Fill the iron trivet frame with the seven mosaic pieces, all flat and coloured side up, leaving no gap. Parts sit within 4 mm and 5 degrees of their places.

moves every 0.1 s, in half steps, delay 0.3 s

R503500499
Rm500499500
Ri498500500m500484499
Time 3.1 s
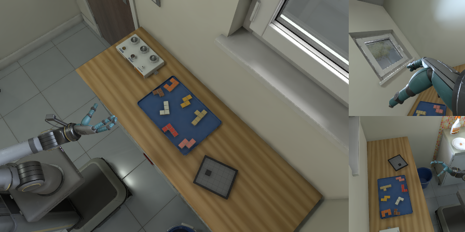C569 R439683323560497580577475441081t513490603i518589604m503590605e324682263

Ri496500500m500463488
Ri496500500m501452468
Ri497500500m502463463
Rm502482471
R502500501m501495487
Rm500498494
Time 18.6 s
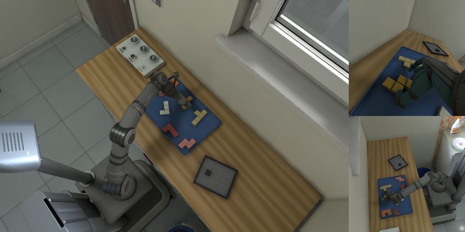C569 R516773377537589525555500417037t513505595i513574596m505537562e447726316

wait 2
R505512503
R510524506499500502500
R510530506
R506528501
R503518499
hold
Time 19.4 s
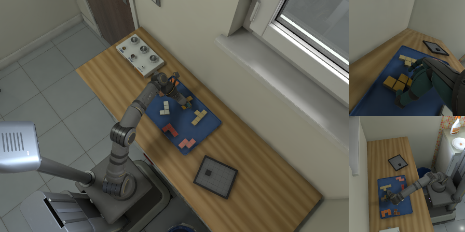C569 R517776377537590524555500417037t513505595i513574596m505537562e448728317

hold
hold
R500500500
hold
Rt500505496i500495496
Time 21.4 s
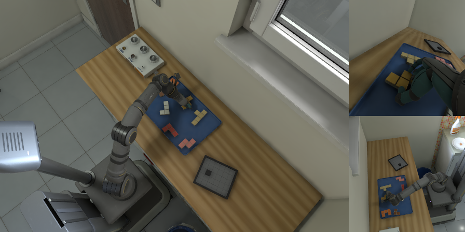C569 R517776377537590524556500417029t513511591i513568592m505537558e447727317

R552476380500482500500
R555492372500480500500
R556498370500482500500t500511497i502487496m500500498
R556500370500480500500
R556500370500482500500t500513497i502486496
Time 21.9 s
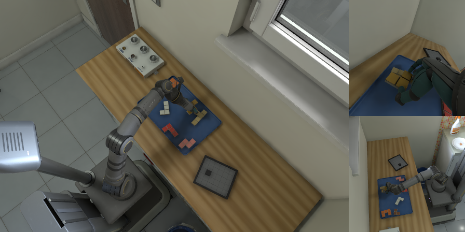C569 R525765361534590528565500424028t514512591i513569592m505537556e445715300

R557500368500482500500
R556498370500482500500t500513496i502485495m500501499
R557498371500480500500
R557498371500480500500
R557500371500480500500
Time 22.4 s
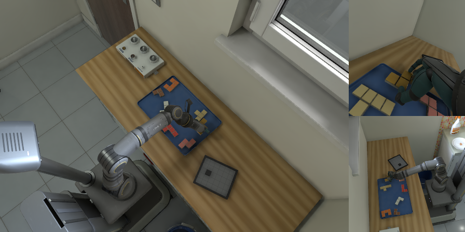C569 R537765334530590533574500433028t514512592i513569592m505537554e443709283

R557498371500482500500
R557500371500482500500
R557500371501482498500
R557506371501480498500
R550520387499482497500
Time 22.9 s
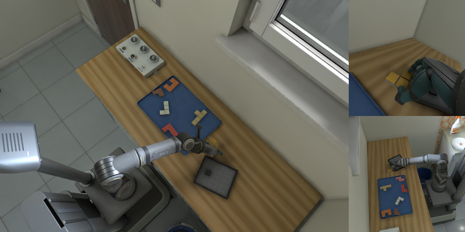C569 R548765307524590537583501444029t514512592i513569592m505538553e442708276

R538538418498484499500
R523542451498490499500
R512532477
hold
Rt498513496i502485496m500500499
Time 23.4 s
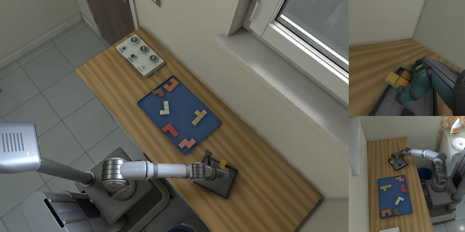C569 R558769285520589540589500455029t514512592i513569592m505538553e449709276

hold
hold
hold
hold
hold
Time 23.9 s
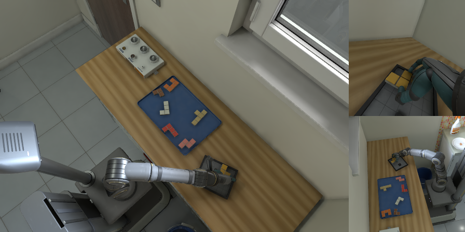C569 R559772283519590540590500456028t513512592i513569592m505538553e450709276

hold
R498498503
R498498503500498500500
hold
hold
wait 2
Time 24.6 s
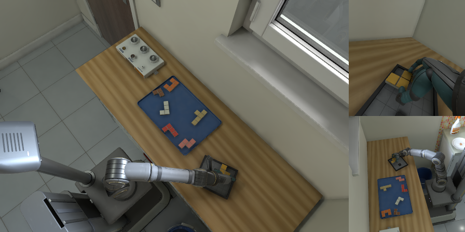C569 R559772283519590540590500457028t512512592i513569592m505538553e450709276

R498504499504500498500
R496510500507500497500
R497516498507500497500
R498522499
R500522500
R500522500
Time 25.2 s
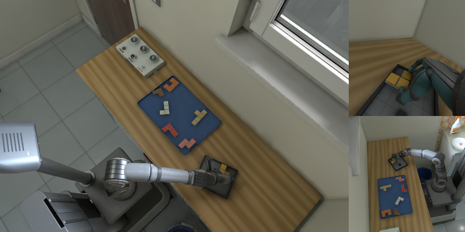C569 R558773283520588542590500457028t512512592i513569592m505538553e449709275

R502516501
hold
R501504503
hold
hold
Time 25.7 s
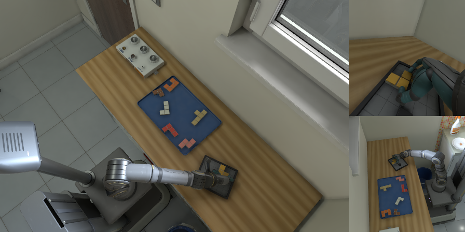C569 R558777283521588543590500457028t512512592i513569592m505538553e451709276

hold
Rt501510497i502488497
Rt500503499i500496499
Rt500499500i500500501
Rt499498500i500502502
Rt500498501i500503504
Rt499498501
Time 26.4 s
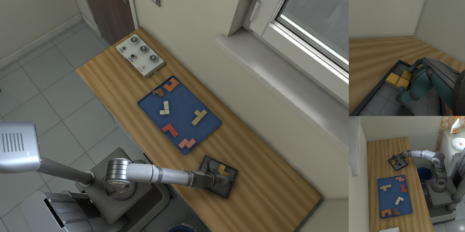C569 R558778283521588543590500457029t513512591i513569592m505538553e451709276

Rt500498501
Rt500498501i500500499m500500501
R502496501t501498501i500499498m500499505
R501474503500502500500m500498506
R498450511500504500500i500500499m500499506
R485438540500506500500t500499500m500500505
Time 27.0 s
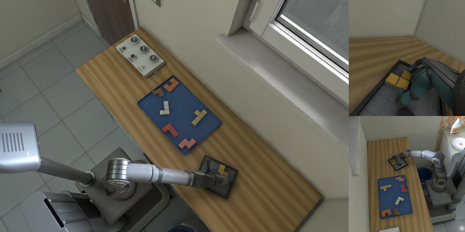C569 R558777283521588543590500457034t512508593i513571595m505538554e451709276

R471444574497510501500
R461462603497512501500m500500503
R454480617497514501500
R454492622499514502500
R452498625499514502500
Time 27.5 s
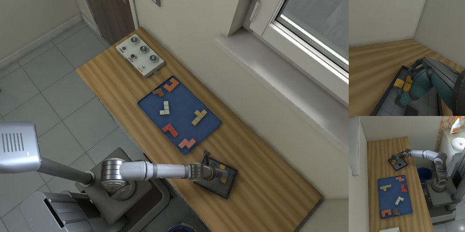C569 R554768293522588541588500453034t513507593i513571594m505537561e444708275

R452498625499514502500
R452498625497514501500
R452500625497514501500
R452500625499514502500
R452500625500514500500
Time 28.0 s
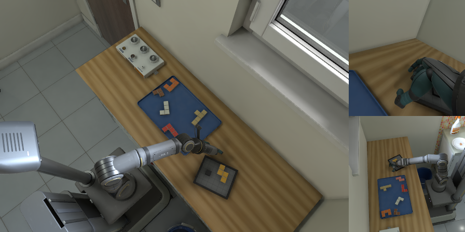C569 R544767319525589538583500445034t513507593i513571594m505536562e442708278

R452500625499514502500
R455506625499512502500
R458516619499512502500
R472532596499510502500
R486544566500508500500
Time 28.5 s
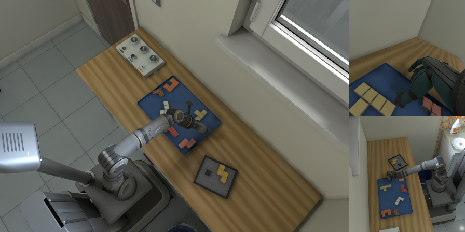C569 R534767345528590534577500437034t513507593i513571594m505536562e444710290

R497538536
R501522514500502500500
hold
hold
hold
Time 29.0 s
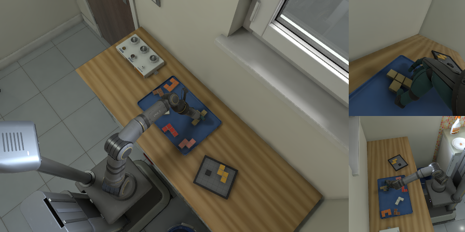C569 R531773358529590532574500433034t513507593i513571594m505536562e447715300

hold
hold
hold
hold
R502500497
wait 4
R505510503t500498502i500502502
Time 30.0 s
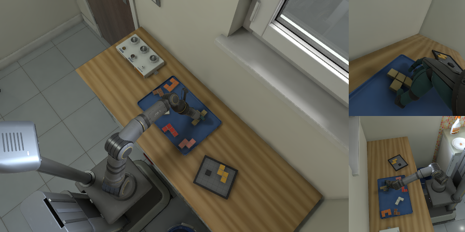C569 R531774358529590532574500433034t513507593i513571594m505536562e447715301

R510522506
R510530506
R508528502
R503518499
hold
hold
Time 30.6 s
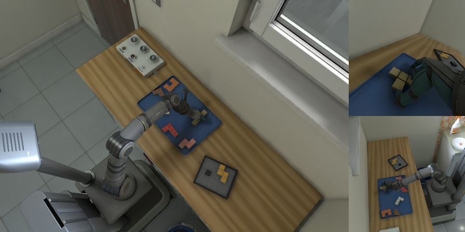C569 R532778359529590532574500433037t513505595i513573596m505536562e448717303

hold
Rt500502497i500497497
Rt500505496i500495496
Rt500505496i500495496
Rt500505497i500496498
Rt500504498i500496499
Rt500503500i500495500
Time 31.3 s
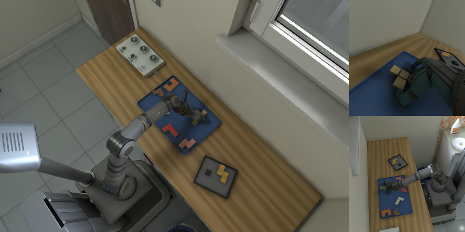C569 R532779359529590532574500433032t513508592i513570593m505536562e448717303

Rt500503499i500497499
Rt500508499i501492498m500500498
Rt501514497i502487496m500500497
Rt501514497i502486496
Rm500500497
Rm500500497
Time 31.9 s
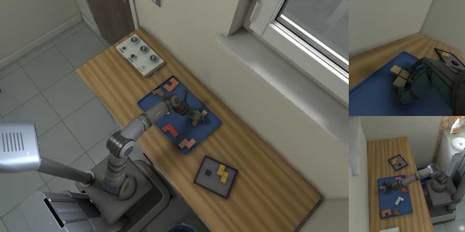C569 R532779359529590532574500433028t513511591i513568592m505536561e448717303

hold
Rt499514496m500500497
R501498498
R501482498500502500500
R502462497500506500500m500500498
R503440483500516500500
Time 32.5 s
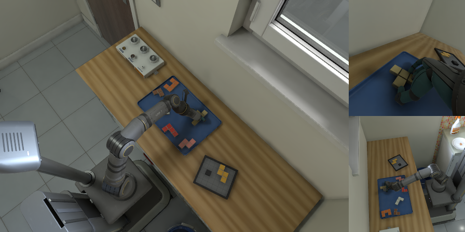C569 R532779359529590532574500433028t514512592i513568592m505536556e448717303

R503430464500526500500
R507440434500536500500m500501499
R508460409500542500500
R512480392500546500500
R512492383500548500500
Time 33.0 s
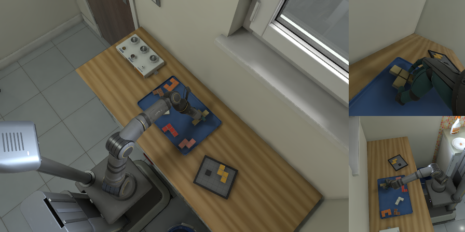C569 R533768354533590528565500424028t513512592i513569592m505537554e447715301

R513498382500548500500
R513498382500546500500
R512500383499546502500
R512500383499546502500
R513500382499548502500
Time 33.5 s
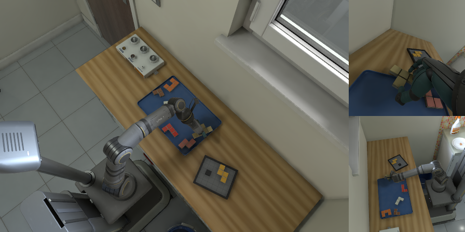C569 R535766330541590516536500407028t513512592i513569592m505537553e447713295

R512500383500546500500
R513500382500546500500
R512500383500546500500
R515500383500548500500
R514500384500548500500
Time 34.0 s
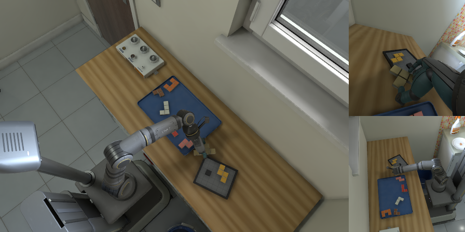C569 R538766306543590502504501400028t513512592i513569592m505537553e448712291

R514504384499546502500
R513514391499544502500
R511530413497540501500
R508544441498532499500
R504538470498520499500
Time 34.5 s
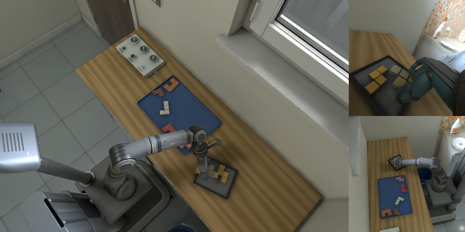C569 R541767281541590488471501404028t513512592i513569592m505537553e453713290

R501522487500510500500
hold
hold
hold
hold
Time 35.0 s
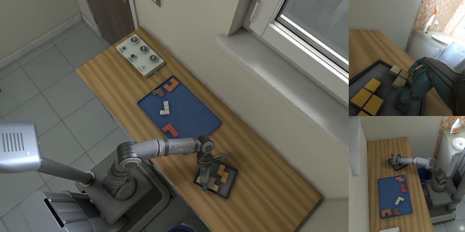C569 R541773273539590481457500410028t513512592i513569592m505537553e457715292

hold
R501500503499498497500t499513496m500501499
R502504504
R502508504499498497500
R502510501
R500512500
R500512500
R500512500
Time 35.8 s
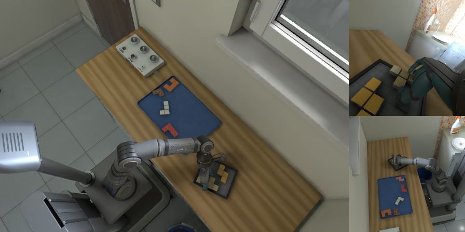C569 R542774274540590481458500409029t513512592i513569592m505538552e457715293

R500512500
R498510499
R497508498
hold
hold
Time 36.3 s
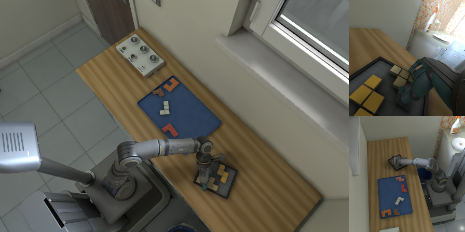C569 R542777274540590482458500409029t513512592i513569592m505538552e457716293

hold
Rt499510497i502488497
Rt500503499i501496499
Rt500499500i500500501
Rt499498500i500502502
Rt498498501i499503504
Rt499498501i500503503
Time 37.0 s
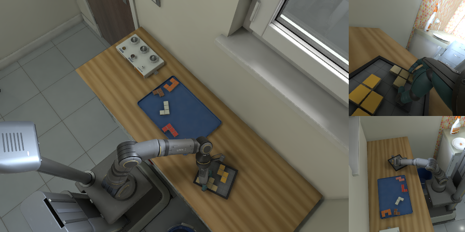C569 R541777273540590482458500409029t513512592i513569592m505538552e457715293

Rt499498501i500500501
Ri500499499
R502498501500498500500
R500482500500496500500t499498500
R498462503500492500500t498498500
R488448521500478500500t499498501m500499501
R476448544500462500500t500499501i500501500m500499505
